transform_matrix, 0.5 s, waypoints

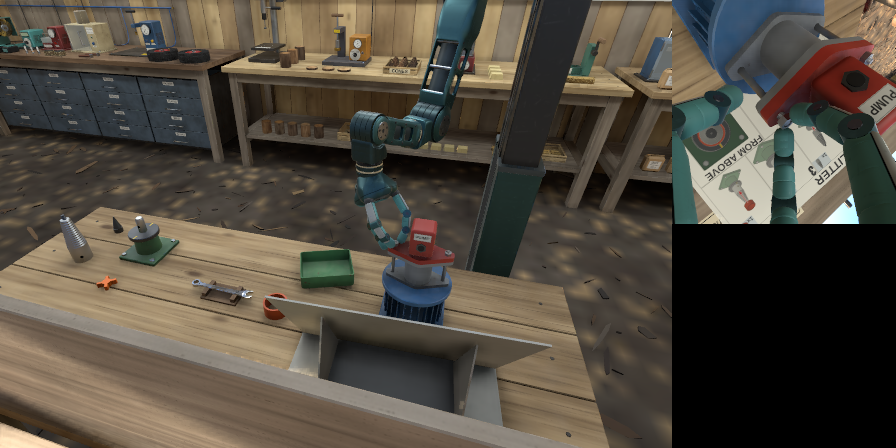R 143 418 206, -52 47 -72, -53 48 70, 35, tips 0 -47 153, 13 7 153, -14 8 153. Base. Camera 50 1076 692, 27 -78 -56, -95 -32 -1
matrix: -0.674 -0.528 -0.517 0.143 -0.739 0.484 0.469 0.418 0.003 0.698 -0.716 0.206; gripper: 0.035; thumb: 0.000 -0.047 0.153; index: 0.013 0.007 0.153; middle: -0.014 0.008 0.153
base: 0.000 0.000 0.000

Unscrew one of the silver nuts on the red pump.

matrix: 0.022 -0.717 -0.697 0.145 -1.000 -0.013 -0.018 0.425 0.003 0.697 -0.717 0.205; gripper: 0.019; index: 0.008 0.005 0.151; middle: -0.008 0.004 0.150
